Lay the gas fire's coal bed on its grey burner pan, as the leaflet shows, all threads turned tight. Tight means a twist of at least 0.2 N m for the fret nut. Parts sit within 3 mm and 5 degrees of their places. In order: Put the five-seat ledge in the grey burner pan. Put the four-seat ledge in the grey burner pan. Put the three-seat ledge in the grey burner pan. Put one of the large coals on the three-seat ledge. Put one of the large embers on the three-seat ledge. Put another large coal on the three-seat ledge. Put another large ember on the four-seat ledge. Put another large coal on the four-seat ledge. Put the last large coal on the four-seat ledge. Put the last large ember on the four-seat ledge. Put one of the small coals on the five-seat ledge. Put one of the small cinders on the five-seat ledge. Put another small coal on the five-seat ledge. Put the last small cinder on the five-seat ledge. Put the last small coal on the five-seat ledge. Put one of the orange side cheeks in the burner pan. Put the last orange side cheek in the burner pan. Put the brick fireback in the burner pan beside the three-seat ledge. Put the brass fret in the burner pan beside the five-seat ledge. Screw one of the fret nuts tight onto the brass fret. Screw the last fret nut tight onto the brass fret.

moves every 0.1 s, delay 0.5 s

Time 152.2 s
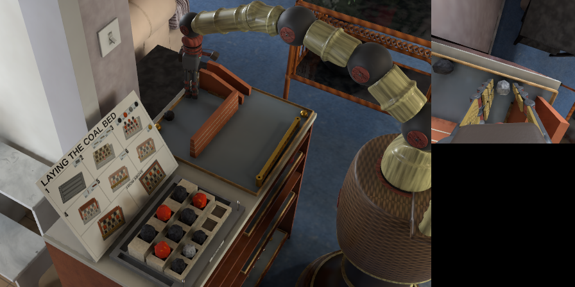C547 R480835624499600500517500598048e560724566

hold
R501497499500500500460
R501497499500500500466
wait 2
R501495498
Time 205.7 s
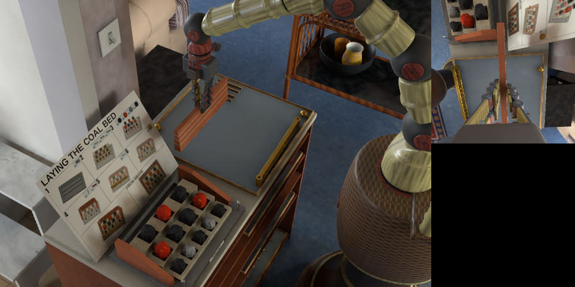C547 R489790554502600499414502552015e579675526

R473492449499499499500
R473493450499499499500
R473493450498499499500
R473495450498500499500
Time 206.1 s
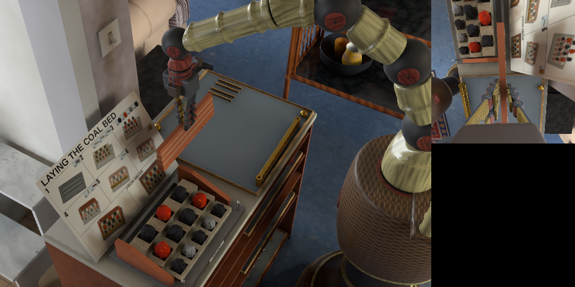C547 R477788532504600498414505551015e572678518

R473498449498500499500
R476510454
R480525462499500499500
R487541475
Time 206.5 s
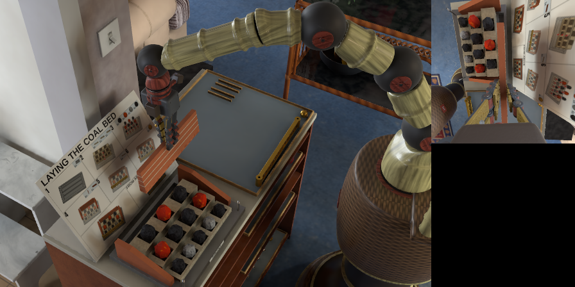C547 R466786511507600497414507550015e564684509

R495551489
R501551499
R503543503
R503527502
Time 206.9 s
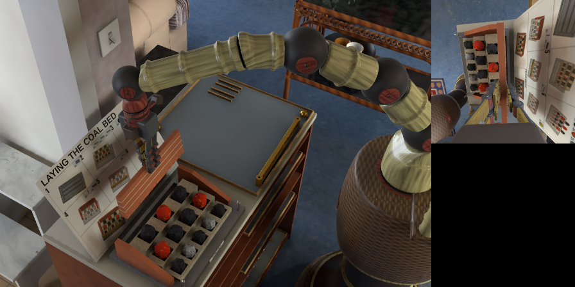C547 R455788491509599496414510550015e554694500

R503513501
hold
hold
hold
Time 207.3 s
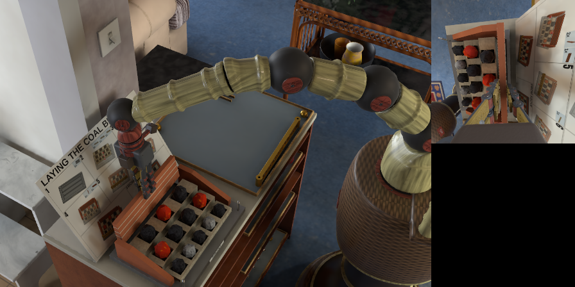C547 R452808485510599495414511550015e547705497

hold
R501497502
R502497502
R502497502
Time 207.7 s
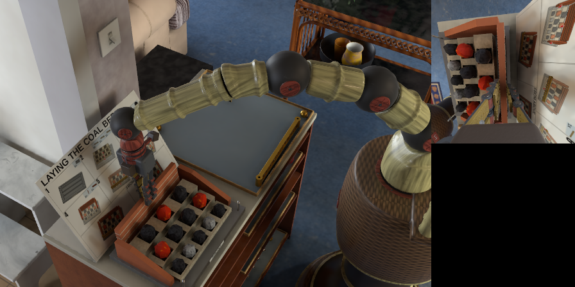C547 R453814486510599495414511550015e546708497

hold
hold
R502501500500499500500
R502503500
R502504500
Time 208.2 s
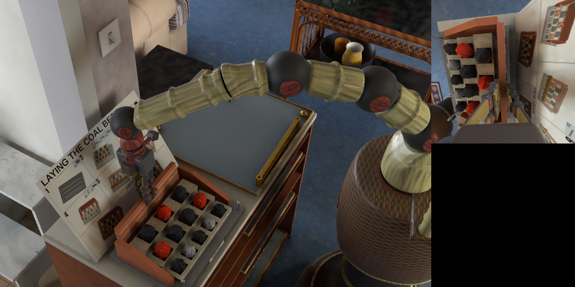C547 R453814486510599495414511550015e546708497

R501502500
R500501500
R499499499500500501500
R502500498502500504500
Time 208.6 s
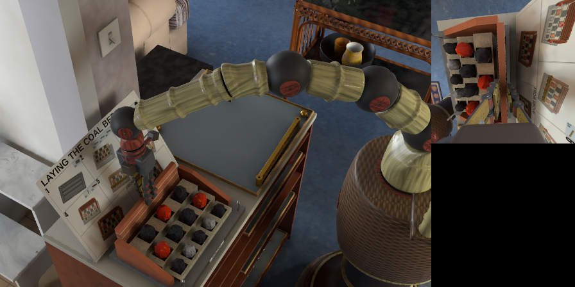C547 R453815486510599495414511549015e546708497

R506501497504500506500
R508502497504500507500
R507503499502500505500
R504504501500499503500
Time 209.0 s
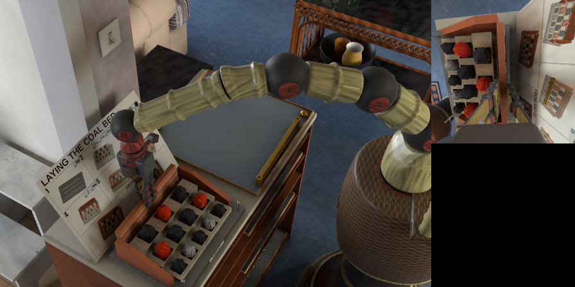C547 R452817486510599495414511549015e545710497

R503504502
hold
hold
R502499501499500500510
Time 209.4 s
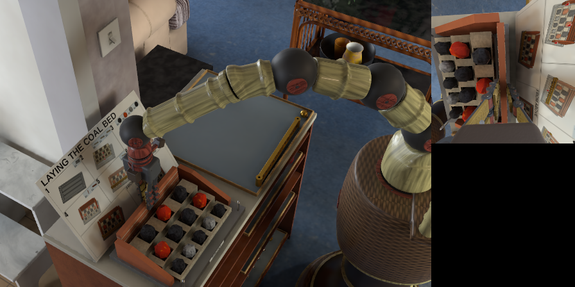C547 R454818485501600500413501550015e549705495

R502499501499500500509
hold
hold
hold
hold
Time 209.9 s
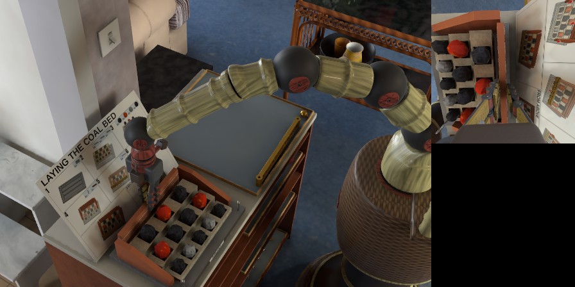C547 R454820485499600499413500550015e550703495

R501495501
R502483501
R506471503
R520468512
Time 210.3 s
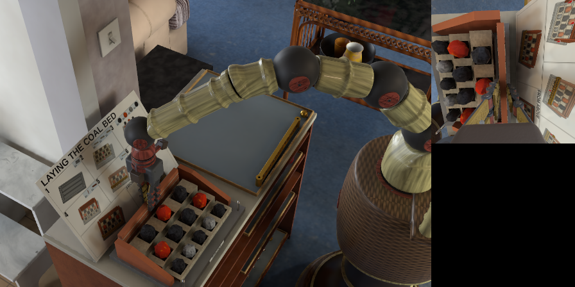C547 R454820485500600499413500550017e550703495

R536475523
R545486530
R547494531
R548500531
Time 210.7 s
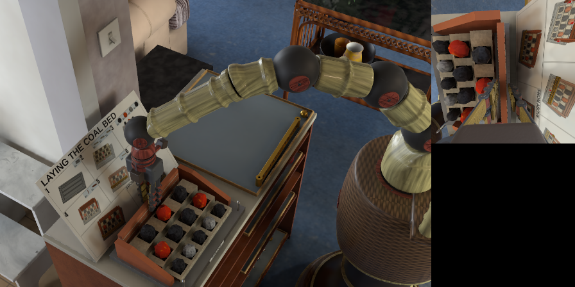C547 R455818485500600499413501550024e550703495

R547501530501499499500
R548501531
R548501531
R548501531
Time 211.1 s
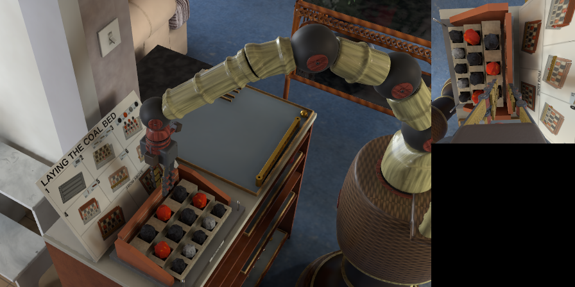C547 R466808493499600498413500549024e561689499

R547501531
R547501530
R548501530
R548501531
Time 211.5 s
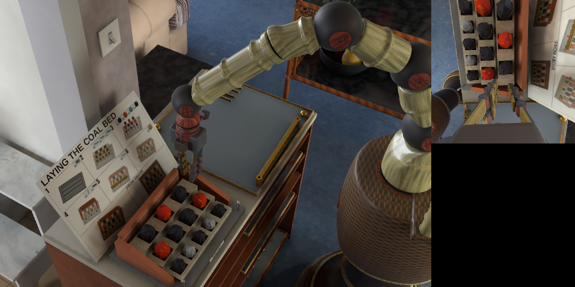C547 R485809506499600499413499549024e573679505

R548501531
R547501531500499499500
R547501531
R547502531
